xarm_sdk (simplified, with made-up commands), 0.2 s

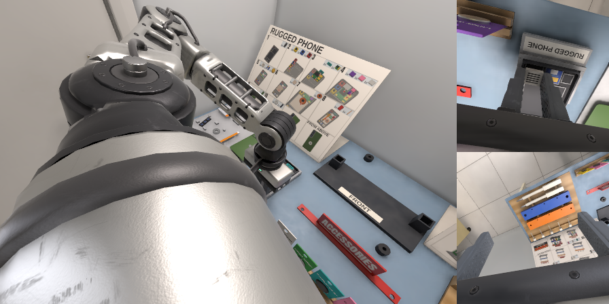R 273 -297 521, 0 0 -100, 0 100 0, 110. L 263 288 42, 0 0 -100, -21 98 0, 21. Base. Head 66 49. Camera 71 71 507, 26 60 -76, 92 -40 0
right.set_servo_cartesian([273.4, -296.6, 521.0, 180.0, 0.0, 180.0])
right.set_gripper_position(850)
left.set_servo_cartesian([262.9, 287.5, 42.3, -179.9, -0.1, -167.9])
left.set_gripper_position(164)
base.move(0.0, 0.0, 0.0)
head.move(66.4, 49.1)

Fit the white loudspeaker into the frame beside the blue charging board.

right.set_servo_cartesian([273.3, -296.5, 521.1, 180.0, 0.0, 180.0])
left.set_servo_cartesian([262.9, 287.6, 39.3, -179.8, -0.1, -167.9])
left.set_gripper_position(141)
head.move(66.2, 49.1)
